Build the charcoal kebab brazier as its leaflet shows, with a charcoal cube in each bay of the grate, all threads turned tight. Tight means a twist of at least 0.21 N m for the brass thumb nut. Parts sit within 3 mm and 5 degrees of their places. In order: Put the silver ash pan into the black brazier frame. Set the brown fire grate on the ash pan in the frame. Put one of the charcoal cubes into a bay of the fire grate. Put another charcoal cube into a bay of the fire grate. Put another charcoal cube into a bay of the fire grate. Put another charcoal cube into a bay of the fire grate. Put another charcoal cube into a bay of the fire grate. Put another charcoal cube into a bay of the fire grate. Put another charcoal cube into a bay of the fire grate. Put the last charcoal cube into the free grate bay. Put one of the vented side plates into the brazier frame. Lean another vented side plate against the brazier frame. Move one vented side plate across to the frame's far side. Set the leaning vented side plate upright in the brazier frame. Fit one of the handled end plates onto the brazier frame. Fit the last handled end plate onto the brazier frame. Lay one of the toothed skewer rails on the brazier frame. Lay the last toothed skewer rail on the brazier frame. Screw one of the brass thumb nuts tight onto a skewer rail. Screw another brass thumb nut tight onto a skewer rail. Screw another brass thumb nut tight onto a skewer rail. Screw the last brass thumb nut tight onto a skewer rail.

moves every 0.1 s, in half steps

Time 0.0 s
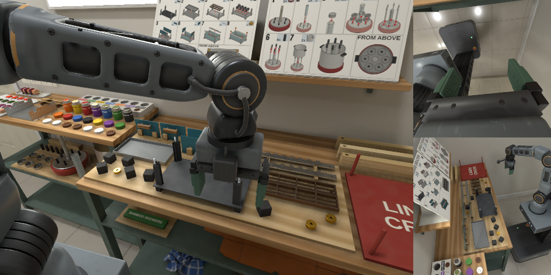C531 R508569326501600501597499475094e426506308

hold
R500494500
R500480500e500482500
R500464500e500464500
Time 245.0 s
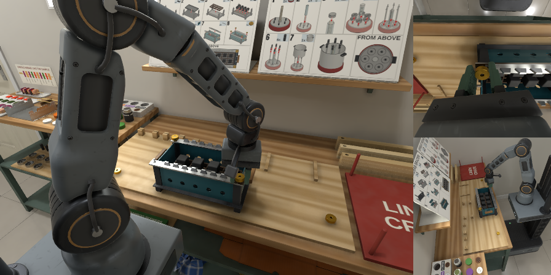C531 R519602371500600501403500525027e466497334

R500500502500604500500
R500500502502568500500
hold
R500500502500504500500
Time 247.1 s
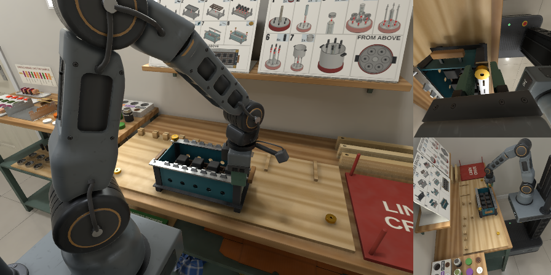C531 R519602371501600501476501403033e466497334

R500500500500386500500
R500500500500386500500
R500500500500386500500
R500500500500386500500
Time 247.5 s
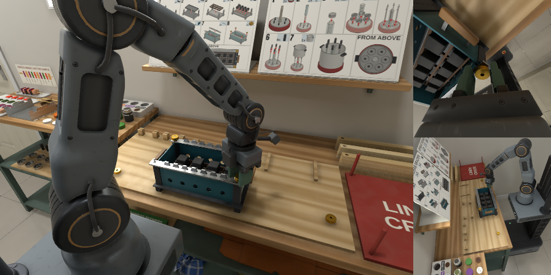C531 R519602372501600501565500424033e466497334

R500500500500386500500
R500500500500386500500
R500500500500386500500
R500500500500388500500
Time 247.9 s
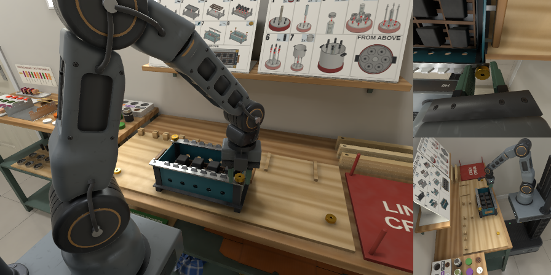C531 R519602372500600501599500486033e466497334

R500500500500386498500
R500500500500386498500
R500500500500386500500
R500500500500388500500
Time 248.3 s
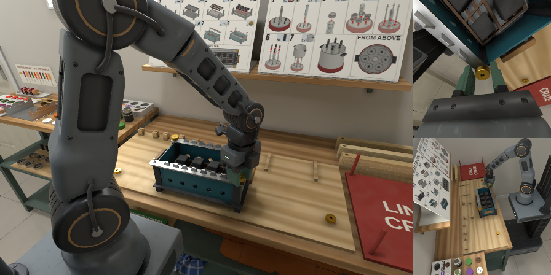C531 R519602372500600501569499572033e466497334

R500500500500388500500
R500500500500386500500
R500500500500394500500
R500500500500432500500
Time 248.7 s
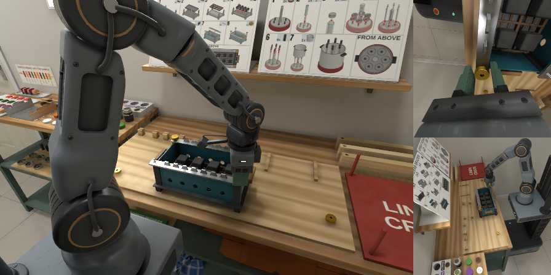C531 R519602372500600501505499600033e466497334

hold
hold
hold
R500500500500502500483
R500500500500504500500
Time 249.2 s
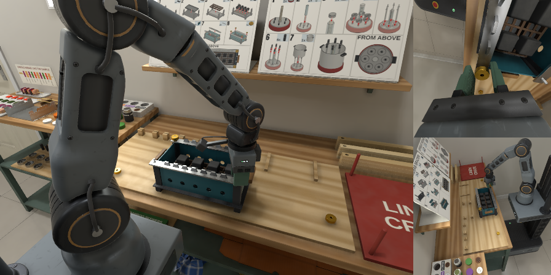C531 R519602372500600501495499600033e466497334

R500500500500512500500
R500500500500526500500
R500500500500560500500
R500500500500592500500
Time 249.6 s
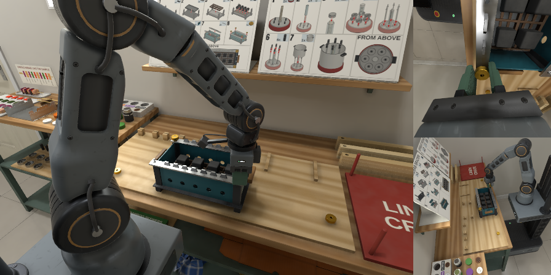C531 R519602371500600501518499598027e466497334

R500500500500610500500
R500500500500614500500
R500500500500614500500
R500500500500612500500
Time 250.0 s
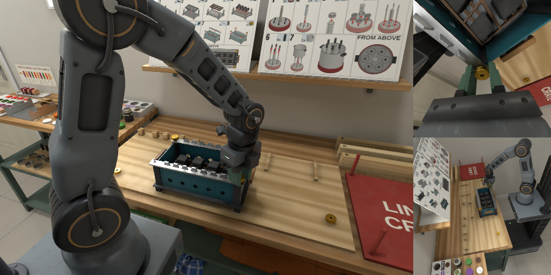C531 R519602372501600501584499554027e466497334

R500500498500614500500
R500500498500614500500
R500500498500612500500
R498500498500612500500
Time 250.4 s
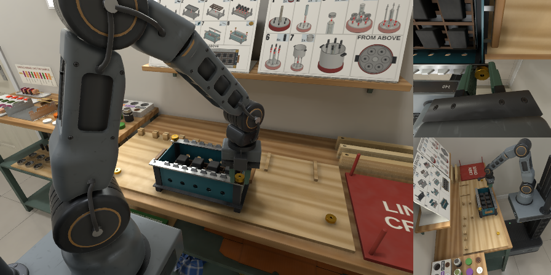C531 R519602372501600501597499474027e466497334

R498500498500614500500
R498500498500614500500
R498500498500614502500
R498500498500614502500
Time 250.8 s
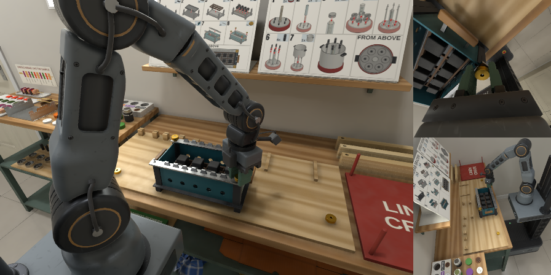C531 R519602372501600501545500411027e466497334

R498500500500614502500
R498500500500614500500
R498500500500612500500
R498500500500612500500
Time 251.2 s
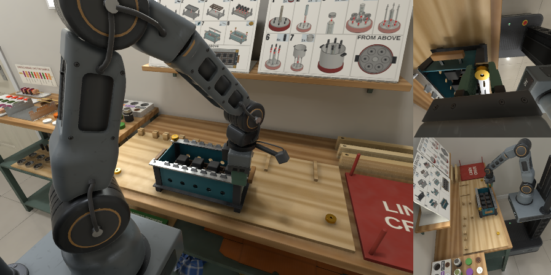C531 R519602371501600501465501406027e466497335

R498500500500614500500
R498500500500614500500
R498500500500614500500
R498500500500614500500
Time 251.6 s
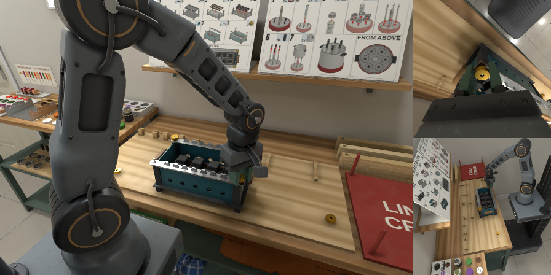C531 R519602371500600500407501464027e466497335

R498500500500614500500
R498500502500614500500
R498500502500614500500
R500500502500606500500
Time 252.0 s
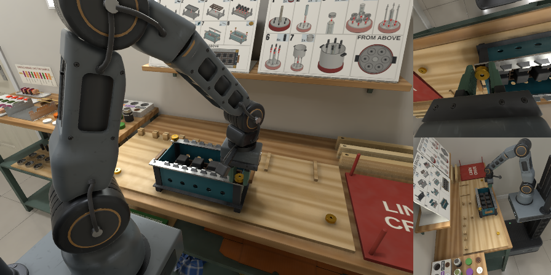C531 R519602371500600501411500545027e466497335

R500500502500566500500
R500500502500526500500
hold
hold
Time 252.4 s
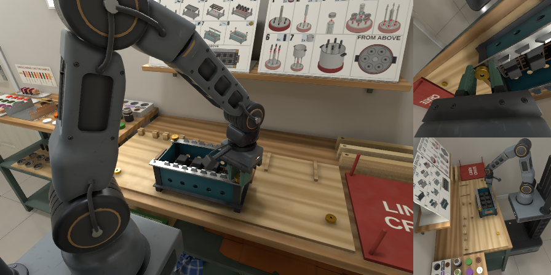C531 R519602371500600501428500570027e466497335

R500500500500498500510
R500500500500494500506
R500500502500486500500
R500500502500474500500
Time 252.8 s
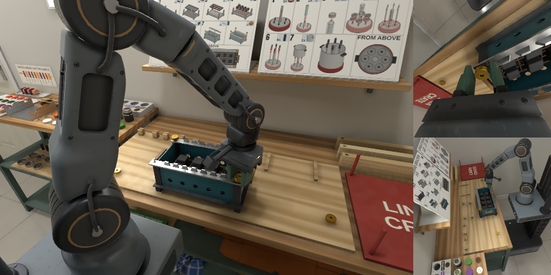C531 R519602372500600501423500564036e466497335

R500500500500440500500
R500500500500406500500
R500500500502390500500
R500500500502386500500
